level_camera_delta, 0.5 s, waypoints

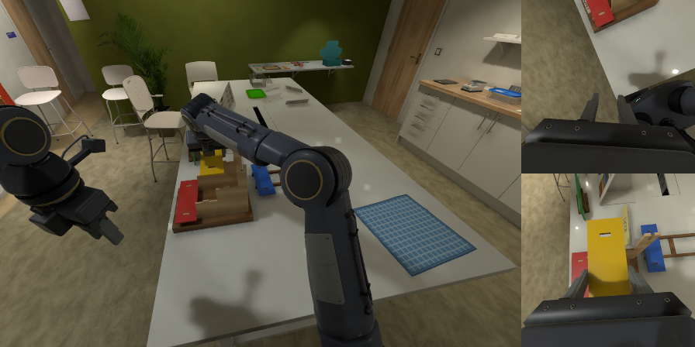R -162 381 598, -10 85 52, 98 0 19, 69. L -288 335 247, 5 99 13, 96 -1 -29, 34. Base. Head -21 38. Camera 619, 0 61 79, 100 0 0

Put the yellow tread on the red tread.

R452575486500500500490 L500500500
